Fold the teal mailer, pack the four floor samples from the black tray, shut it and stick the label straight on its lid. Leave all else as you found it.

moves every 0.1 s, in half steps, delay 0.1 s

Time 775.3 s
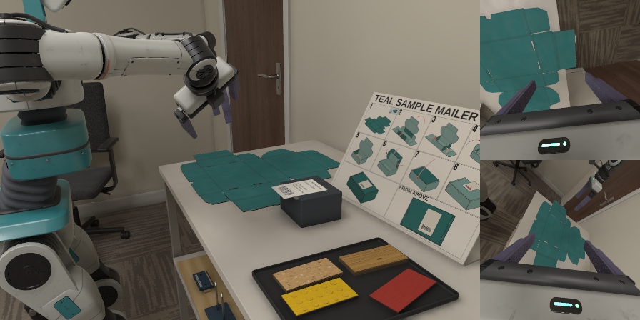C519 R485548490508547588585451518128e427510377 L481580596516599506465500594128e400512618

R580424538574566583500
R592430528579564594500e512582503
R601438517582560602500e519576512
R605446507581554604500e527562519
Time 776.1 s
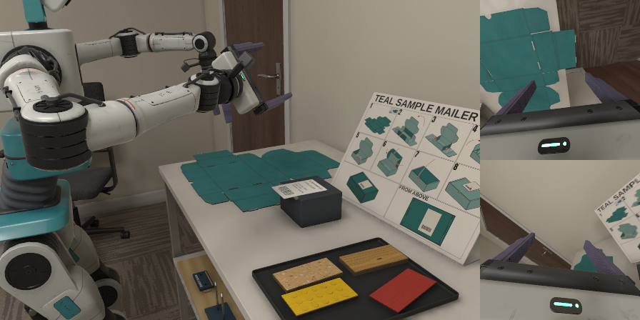C519 R524530496565499576524595481128e437536383 L481580596516598506465500594128e400512618

R542562514565534612500e541528538
R520576525560534610500e545522544
R503596536551534611500e551512550
R495600539540532604500e552504553
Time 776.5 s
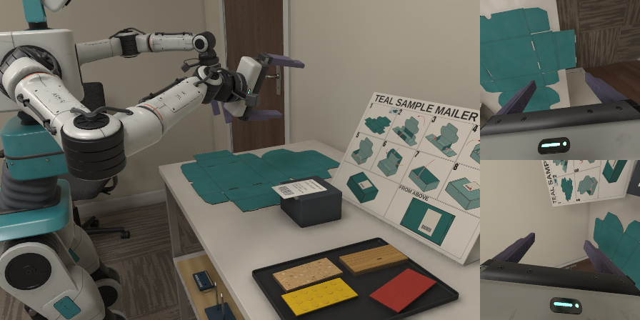C519 R529547501573528563445578529128e447541393 L481580596516598506465500594128e400512618

R494598536526530592500e553492556
R491590533513528581500e552482558
R484578528504528571500e551472557
R476566523498528564500e545468555
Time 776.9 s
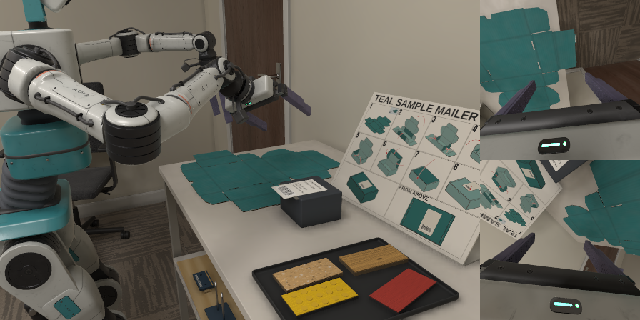C519 R527567509557562554420528553128e458538405 L481580596516598506465500594128e400512618

R473554515494530558500e541458553
R470542505491530550500e535454548
R471530497489530545500e529454546
R473520493486530540500e525452545
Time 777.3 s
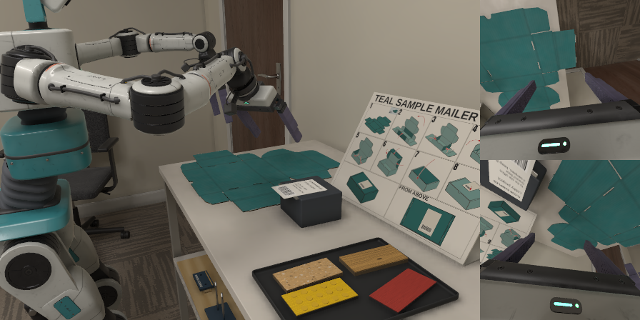C519 R522576510541582541427503568128e464531413 L481580596516598506465500594128e400512618

R475510488484530535500e520452540
R476500484484528528500e516454536
R480494481484526524500e511458532 Le500494500
R482492480486524520500e508458529
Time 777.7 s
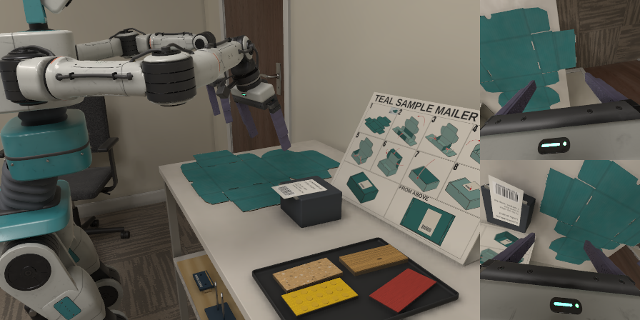C519 R516577507525594521447495584128e469518424 L481579596516598506465500594128e400512618

R486490481487522516500e506466524
R488488482488520513500e503468520
R489488485490516509500e502472518
R494488489491512505500e501480513
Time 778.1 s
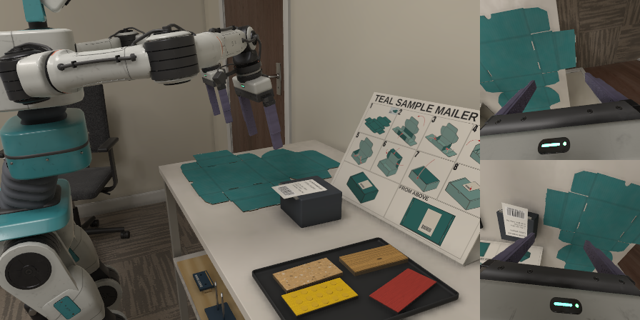C519 R513575503519598511459498591128e470512427 L481580596516599506465500594128e400512618

R495490491494508504500e501486509
R498496495497506503500e500494504
R499500497
hold
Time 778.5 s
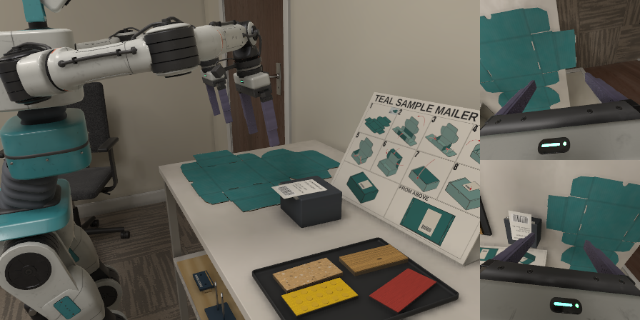C519 R512573502517598506465500594128e470509429 L481580596516598506465500594128e400512618

hold
hold
R514518508500500500460 L513514505500500500460
R531540514500500500460 L527532509500500500460
R546562520500498500460 L538552513500500500460
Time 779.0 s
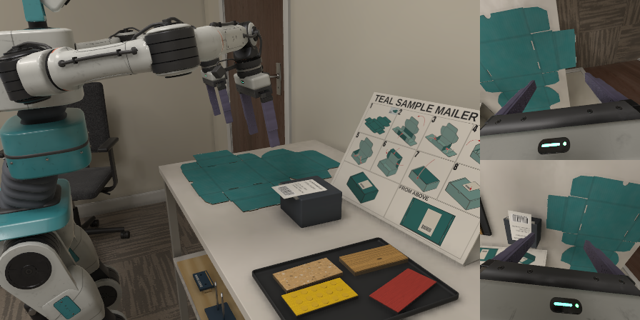C519 R514576503516598506465500594128e471512432 L483582597516598506465500594125e402514616

R551574523 L543562515500500500460
R547578523500500500460 L538564513501500498460
R540578518501500498460e504536543 L529562509501500498460
R527574513501500498460e501532530 L517560507501500498460
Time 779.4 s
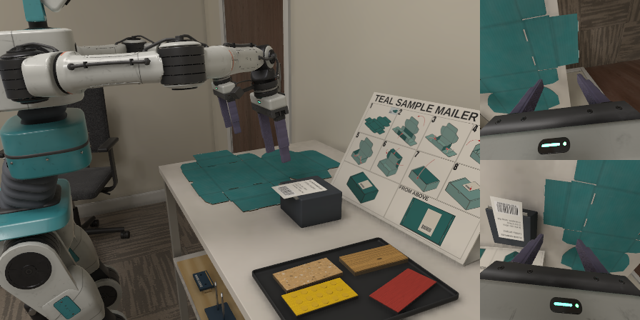C519 R524592508515599506464500593067e472520442 L491595599516599506465500594069e408521610

R517568507501500498460e500532522 L509558504501500498460
R507558503501500498463e498528510 L506548502501500498460
R504544501 L502534501
R500524500 L500518500
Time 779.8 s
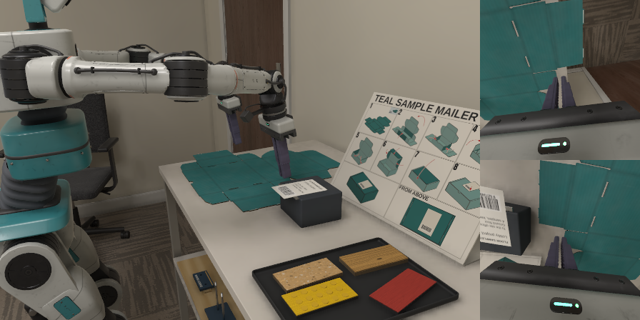C519 R527606509516599506464500593000e472526446 L493606600516598506465500594000e409527608

hold
hold
hold
R502516501 L500516500
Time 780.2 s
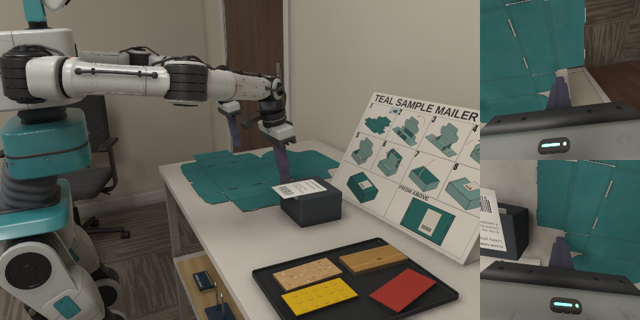C519 R527608509516599506464500593000e472526446 L493608600517598506465500594000e409527608

R502530501 L500530500
R499530502 L501530498
R500522500 L501522498
R500518500 L500518500
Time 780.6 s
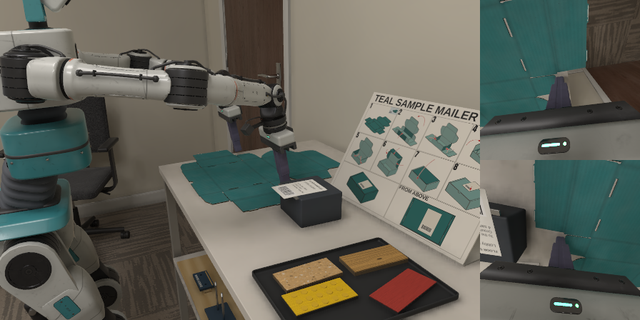C519 R528613509516599506464500593000e472530447 L493613600517598506465500594000e410530607

R498516499 L498516499
R483510493499500502500 L484510491499500504500
R469506486498500506500 L469506486498500506500
R460506482496500509500 L461506480496500509500e490492515
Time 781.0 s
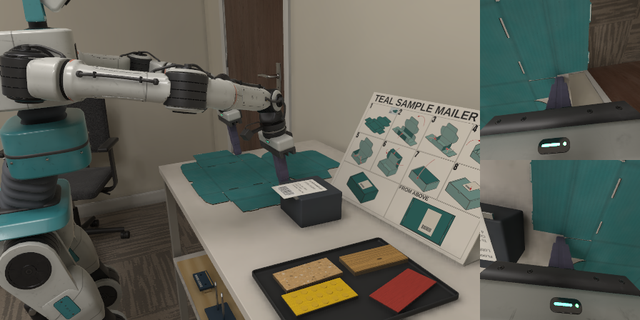C519 R526615508516599506464500593000e472530445 L492615599516599506465500594000e409531608

R456506480495500513500e499496482 L457506478496500511500
R456506480495500513500e501494487 L455506478495500513500
R455506478494498515500e501494487 L453506477494498515500
R455506478494498515500 L455506478495498513500
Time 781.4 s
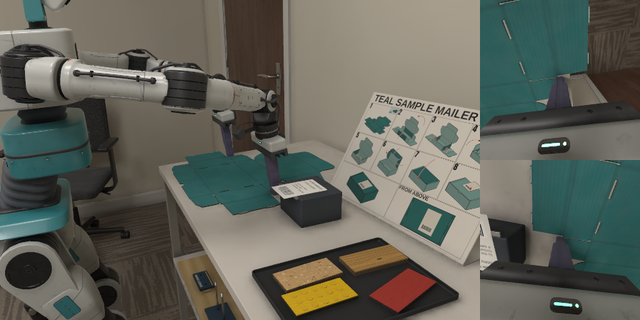C519 R519615505511599504464500593000e472529442 L484616596510599504465500594000e407529610

R458506481494500515500 L456506480496500511500
R462506483495500513500 L460506482496500511500
R471502486496500511500 L468502487496500511500
R487486490 L483486493
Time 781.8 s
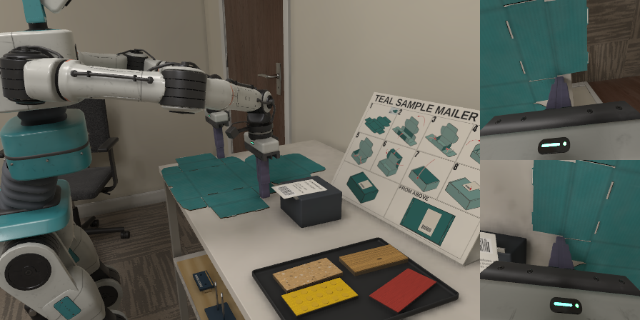C519 R510616501502600501464500593000e471529438 L476616591502600501464500593000e405530613

R499466497499500504540 L496466500
R496456511500500500540 L488456491496498499500
R480462522500500500540 L468466477491496494500
R456476541500500500540 L448482458487492490500e447486546
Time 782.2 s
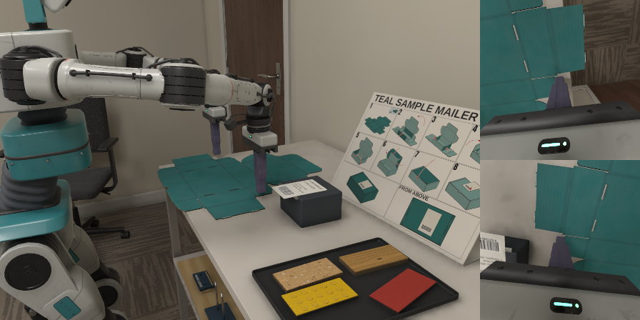C519 R508609502500600500464500593000e472526438 L472609589501600498463502593000e401526617

R434484558500500500540 L429494441485490490500
R425490565500500500540e503488531 L421498434482490491500
R425490565500500500540 L420498431480490490500
R425492565499500502525 L420498431480488490500
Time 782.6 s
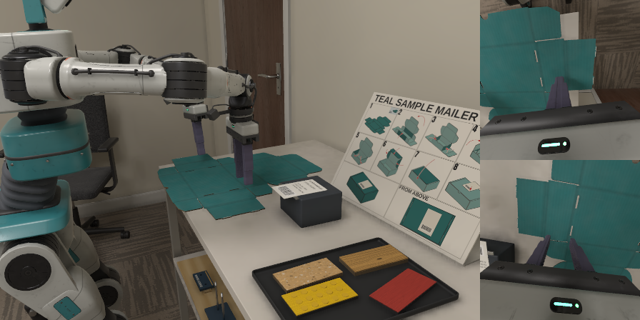C519 R496606512500600500464500593059e472524442 L459608579509599489458514590000e390526625

R426496561 L419498433482488491500
R442514548 L419498433483490489500
R461534534 L418500431481490488500e441510518
R480544518 L420500431480490490500
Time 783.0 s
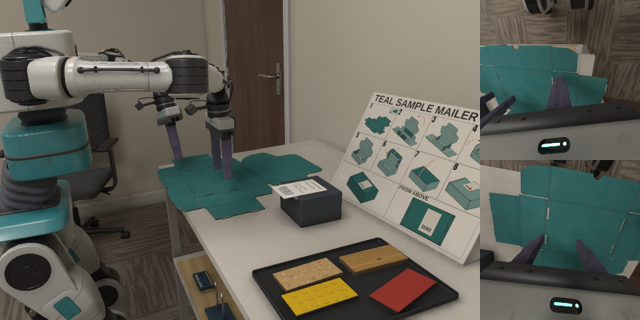C519 R480607526500600500464500593084e472526454 L439607562521595476452531582000e373529632

R493544506 L423502433480490490500
R497532501 L441516442477488487500
R500520500 L463528453474484483500
R500516500 L485540466471484482500
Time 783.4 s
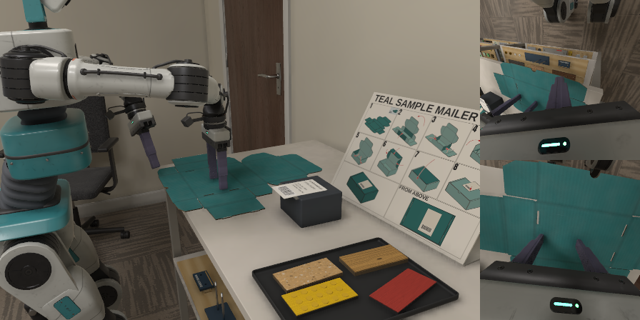C519 R478615527499600500464500593084e471529455 L425609549533588464449548571000e360535634

R501518498 L503548477471484482500
R501520498 L512550486474484483500
L511544487478486485500
L507526494486492492500
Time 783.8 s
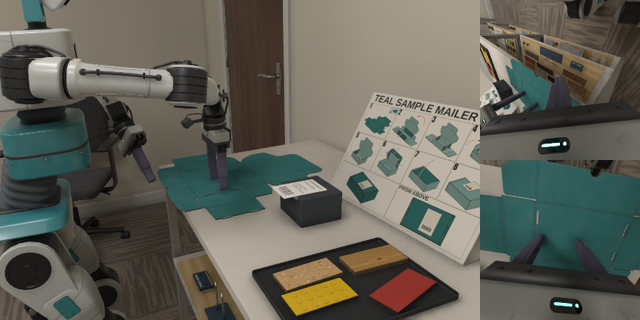C519 R478615527500600500464500593084e471530455 L424618544547575454448566555000e352542633

L504510500
hold
hold
hold
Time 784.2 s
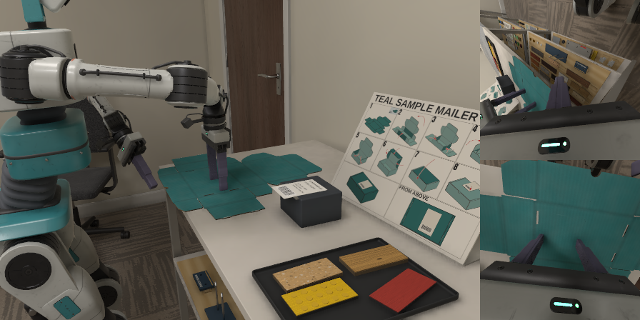C519 R478615527500600500464500593084e471530455 L425621543551571451449571549000e349545632

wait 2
L503502503
hold
L502502501500500500500
hold
L502500501
R500522500 L507500503
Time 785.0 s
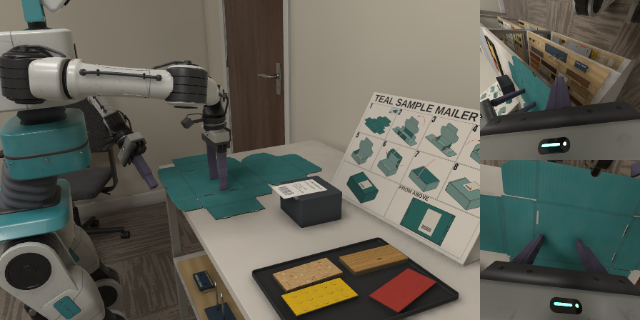C519 R478615527500600500464500593084e471530455 L425621543551571451449571549000e349545632

R500526500 L518498503
L522500504
L517500505
L511496504
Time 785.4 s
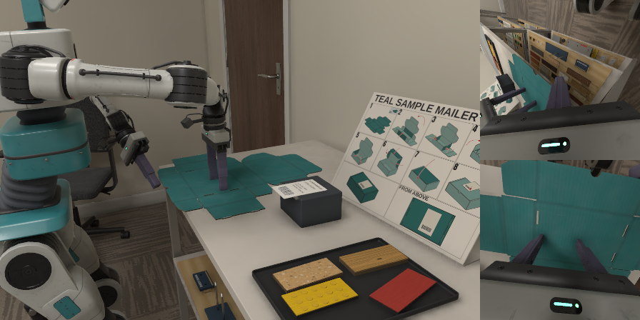C519 R478615527500600500464500593084e471530455 L428621544551571451449571549000e352545632

L507488503
L507480503
L509476504
L511472504e506480507
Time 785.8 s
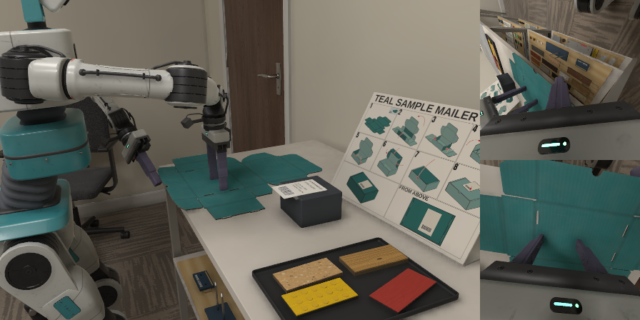C519 R478615528500600500464500593084e471530455 L429619544551571451449571549000e352544632

L516470504
L519466506
L523464507
L527466509
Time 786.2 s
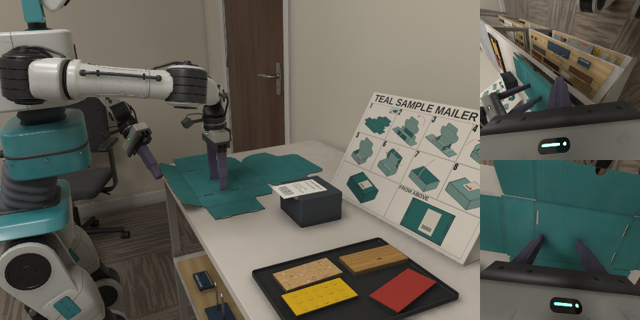C519 R478615528500600500465500594084e471530455 L430613545551571451448570549000e353540633

R499528497 L529468509
L532472511
L538476513
L542480514
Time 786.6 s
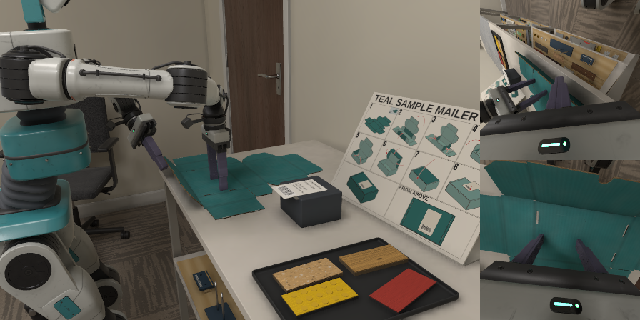C519 R478615528500600500465500594084e471530455 L436606547551571451449570549000e356535634

L543488515
L545496516
L545504516
L549502517e529490498
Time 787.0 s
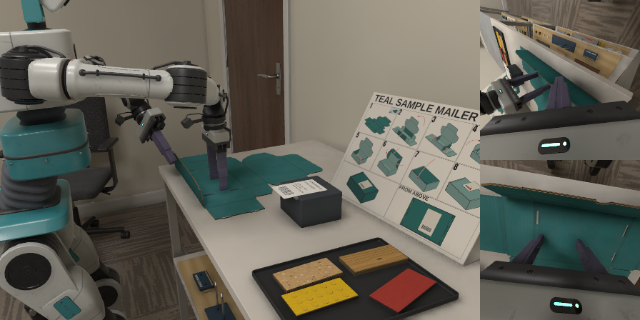C519 R478615528500600500465500594084e471530455 L444603550551571451449571549000e360534634

L550496520
L549496522
L538512517
L525518512
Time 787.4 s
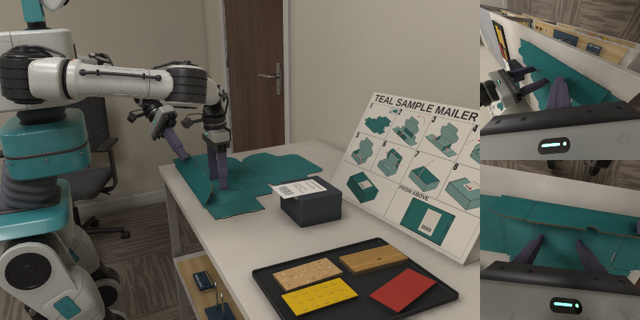C519 R478615528500600500465500594084e471530455 L452602553551570450449571549000e365532634

hold
hold
hold
L490486503
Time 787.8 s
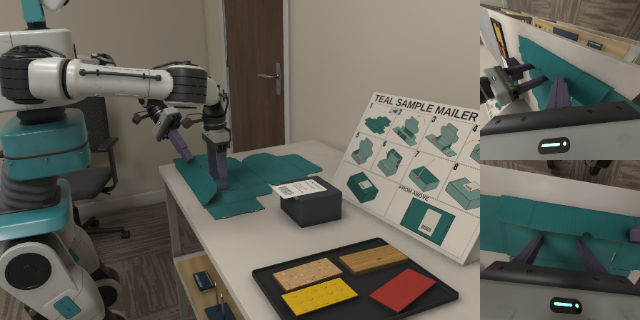C519 R478615528500600500465500594084e471530455 L454604554551570451449571549000e367532633

L475466503502500501500
L463458507510502502500
L456460508519506506500
L458476507526510510500
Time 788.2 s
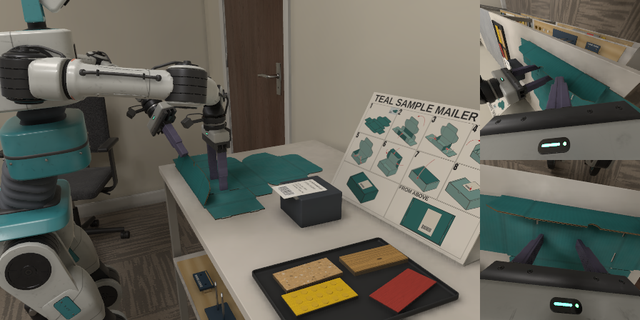C519 R478615528500600500465500594084e471530455 L448597554550573454449568553000e361528635

L465490507532512513500
L467498508533512513500e539474494
L468500509533512513500e543472494
L470502510533512513500e549478490
